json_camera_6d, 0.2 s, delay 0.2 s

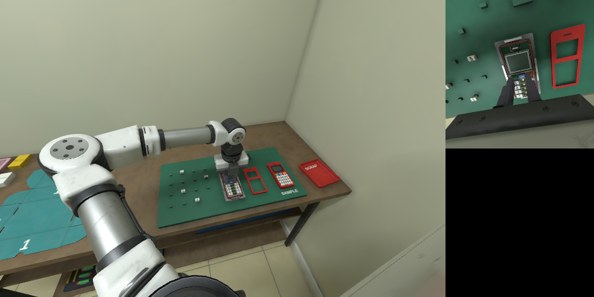R 29 119 647, 0 76 65, 97 -15 17, 23. Base. Camera 569, 0 -76 -66
{"arm": {"position": [0.029, 0.119, 0.647], "rotation": [-0.229, -0.633, 0.739, 0.973, -0.151, 0.172], "gripper": 0.023}, "base": [0.000, 0.000, 0.000]}

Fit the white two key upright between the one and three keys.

{"arm": {"position": [-0.045, 0.099, 0.661], "rotation": [-0.228, -0.633, 0.740, 0.974, -0.151, 0.172], "gripper": 0.023}, "base": [0.000, 0.000, 0.000]}
